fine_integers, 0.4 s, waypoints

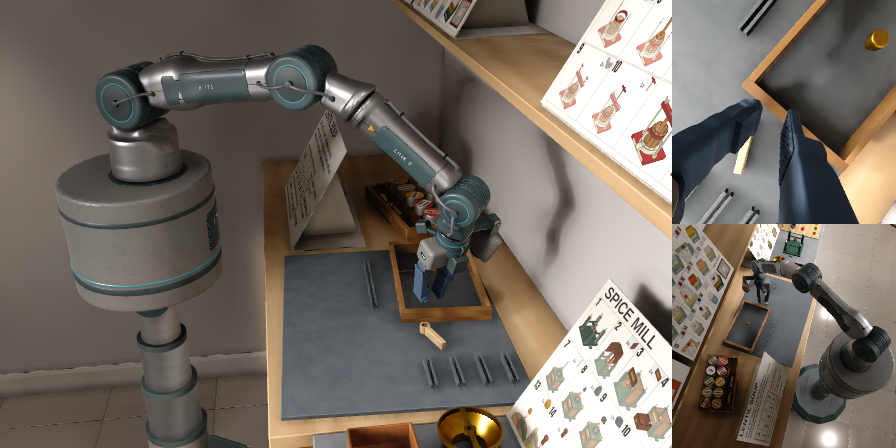R 627 -287 85, -12 31 -94, 94 35 0, 24. Base. Camera 326 -1508 847, 7 90 -43, 99 -10 -4
62733,-28655,8529,-16276,-23369,-2761,2440,0,0,0

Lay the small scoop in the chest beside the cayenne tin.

62790,-28631,8518,-16266,-23351,-2773,2440,-5,-7664,-12
